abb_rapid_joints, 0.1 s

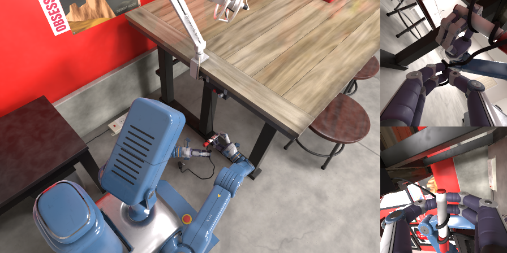R joints 111 -12 70 111 -93 53, 622 101 377, 6 98 19, -23 20 -95, 11, tips 0 -17 131, 12 11 130, -12 10 129. L joints 117 9 118 121 -92 -37, 547 74 290, 63 -77 8, -47 -29 84, 0, tips 0 8 145, 12 -5 147, -12 0 146. Torso joints 15. Camera -26 -311 1491, 43 40 -81, 71 -70 3
T_ROB_R: MoveAbsJ [111.4,-12.2,70.4,111.0,-92.5,53.0], vmax, fine, tool0;
T_ROB_R: g_MoveTo 10.9;
T_ROB_R: Set_thumb [0.0,-17.5,130.8];
T_ROB_R: Set_index [11.5,10.8,130.3];
T_ROB_R: Set_middle [-11.5,10.2,129.4];
T_ROB_L: MoveAbsJ [117.3,8.6,117.9,121.1,-92.3,-36.7], vmax, fine, tool0;
T_ROB_L: g_MoveTo 0.0;
T_ROB_L: Set_thumb [0.0,7.7,145.1];
T_ROB_L: Set_index [11.5,-4.8,146.6];
T_ROB_L: Set_middle [-11.5,0.4,145.6];
Set_torso [15.4];

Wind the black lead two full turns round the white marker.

T_ROB_R: MoveAbsJ [109.9,-14.0,72.0,119.1,-91.8,49.2], vmax, fine, tool0;
T_ROB_R: g_MoveTo 0.0;
T_ROB_R: Set_thumb [0.0,6.8,113.5];
T_ROB_R: Set_index [11.5,-7.1,119.1];
T_ROB_R: Set_middle [-11.5,-6.7,119.7];
T_ROB_L: MoveAbsJ [114.5,-0.6,119.9,134.2,-103.2,-32.9], vmax, fine, tool0;
T_ROB_L: g_MoveTo 0.5;
T_ROB_L: Set_thumb [0.0,-29.6,116.6];
T_ROB_L: Set_index [11.5,26.5,125.9];
T_ROB_L: Set_middle [-11.5,28.4,125.3];
